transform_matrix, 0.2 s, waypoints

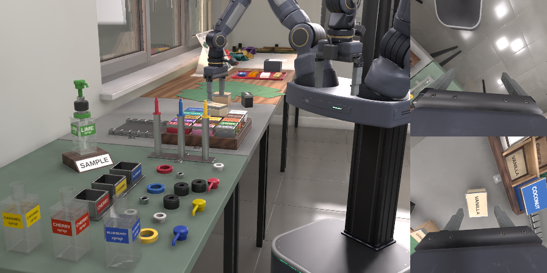R 290 -473 102, 0 0 -100, 95 33 0, 71. L 409 237 259, 0 0 -100, 0 100 0, 110. Base. Camera 1390 1040 495, -54 -79 -29, -82 57 0
right matrix: -0.325 0.946 -0.001 0.290 0.946 0.325 -0.002 -0.473 -0.001 -0.001 -1.000 0.102; gripper: 0.071
left matrix: -1.000 0.000 -0.002 0.409 0.000 1.000 0.000 0.237 0.002 0.000 -1.000 0.259; gripper: 0.110
base: 0.000 0.000 0.000

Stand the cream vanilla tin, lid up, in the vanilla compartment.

right matrix: -0.323 0.946 -0.001 0.288 0.946 0.323 -0.001 -0.476 -0.001 -0.002 -1.000 0.098
left matrix: -1.000 0.000 -0.001 0.409 0.000 1.000 0.000 0.237 0.001 0.000 -1.000 0.259
